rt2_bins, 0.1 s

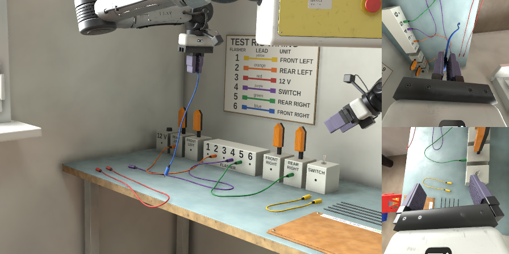R 239 -119 227, 41 68 -61, 80 -59 -12, 94. L 393 285 369, 5 3 -100, -43 91 1, 11. Base. Camera -1182 351 456, 99 -4 -17, -3 -100 2

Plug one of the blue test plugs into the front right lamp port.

0 128 128 128 128 128 128 0 123 111 128 127 127 103 255 128 128 128
